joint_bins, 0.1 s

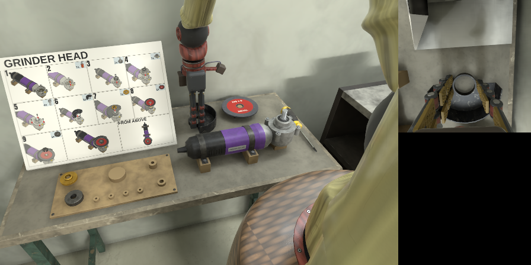R joints 0 31 36 81 0 32 -80, 628 1 824, 0 0 -100, 98 -18 0, 48. Torso joints 262. Camera -31 256 1345, 71 -29 -64, -39 -92 -2

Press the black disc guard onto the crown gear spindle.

130 124 127 130 128 130 139 76 128
